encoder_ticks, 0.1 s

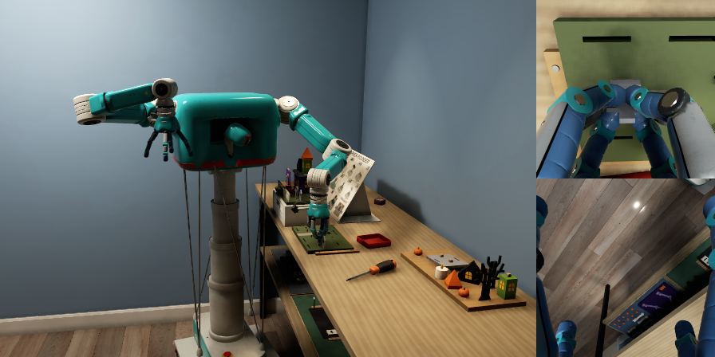R joints 72 75 -47 119 104 -103 -11, 380 -298 364, 0 1 -100, 29 96 1, 126, tips 0 -73 123, 72 0 123, 0 72 123, -72 0 123. L joints 51 33 -57 76 60 -87 80, 495 209 51, -3 3 -100, -83 -56 1, 4, tips 0 8 123, 8 0 123, 0 -9 123, -9 0 123. Torso joints 556. Base. Camera 1977 -555 658, -91 35 -23, 36 93 0
2866,2900,1511,3397,3227,875,1920,126,0,-73,123,72,0,123,0,72,123,-72,0,123,2629,2423,1403,2911,2734,1059,2960,4,0,8,123,8,0,123,0,-9,123,-9,0,123,556,0,0,2048

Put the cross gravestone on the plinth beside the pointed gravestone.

2866,2900,1511,3396,3227,875,1920,126,0,-73,123,72,0,123,0,72,123,-72,0,123,2629,2422,1403,2909,2734,1060,2959,0,0,9,123,9,0,123,0,-10,123,-10,0,123,555,0,0,2048
